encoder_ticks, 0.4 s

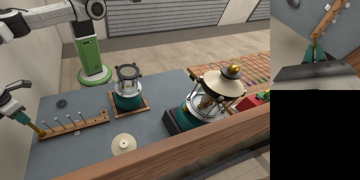R joints 92 87 -91 68 -92 88 -146, 670 -477 172, 0 0 -100, 84 54 0, 14. Torso joints 447. Base. Camera 1107 -257 637, -54 39 -75, 55 83 4
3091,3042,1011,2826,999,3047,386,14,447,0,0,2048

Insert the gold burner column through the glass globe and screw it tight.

3092,3139,1076,2855,1068,3145,376,0,447,0,0,2048
